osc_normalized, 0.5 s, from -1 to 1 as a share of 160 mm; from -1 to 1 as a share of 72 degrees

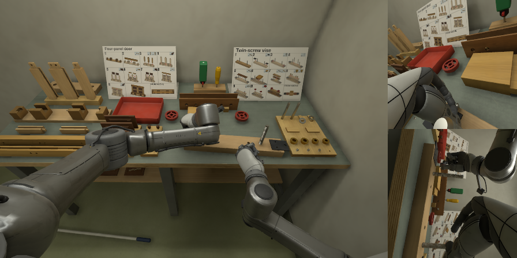R 604 -133 923, 76 -48 -45, 62 74 27, 9, tips 17 33 123, 18 69 124, 6 47 80, -11 43 71. L 732 128 862, 13 -7 -99, -52 -86 0, 0, tips 19 -45 122, 19 -60 123, 7 -48 70, -11 -45 63. Base. Head 11 46. Camera 135 14 1510, 68 13 -72, 18 -98 0

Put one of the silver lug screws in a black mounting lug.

[0.000, 0.000, 0.000, 0.000, 0.000, 0.000, 0.84, 0.000, 0.000, 0.000, 0.000, 0.000, 0.000, 0.000, 0.000, 0.000, 0.000, 0.000, 0.000, -0.001, -0.002, 0.063, 0.000, 0.000, 0.000, 1.00, 0.000, 0.000, 0.000, 0.000, 0.000, 0.000, 0.000, 0.000, 0.007, 0.000, 0.002, 0.014, 0.000, 0.000, 0.000, 0.000, 0.000]
